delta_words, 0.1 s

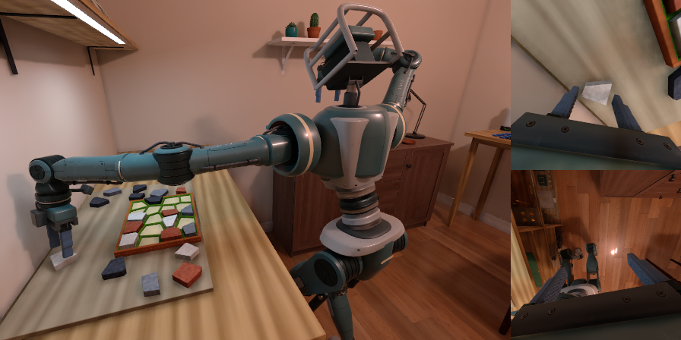R 332 102 1180, 0 100 0, 85 0 53, 110. L -504 410 526, -8 99 -12, 85 0 -53, 62. Base. Camera 462, 0 36 93, 100 1 0

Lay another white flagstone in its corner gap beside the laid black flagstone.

L down 4 B500500500
